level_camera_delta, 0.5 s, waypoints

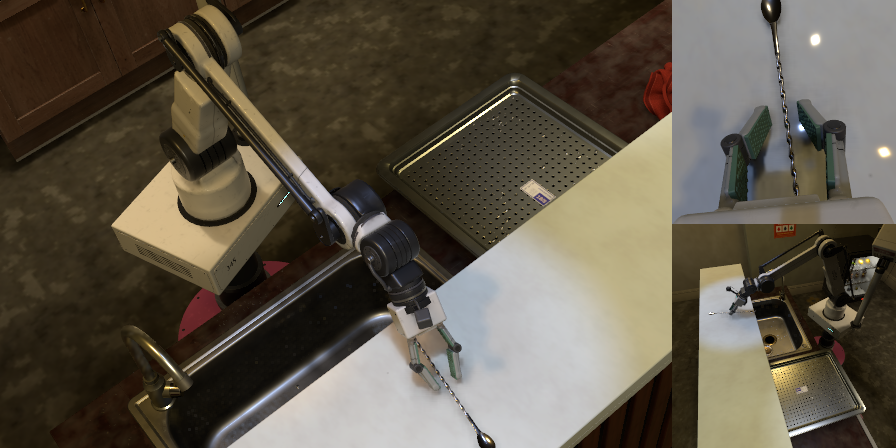R -16 1443 821, 28 78 -56, -89 0 -45, 30. Camera 1941, -11 77 63, 99 14 0

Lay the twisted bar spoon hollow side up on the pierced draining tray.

R500502499501500500470
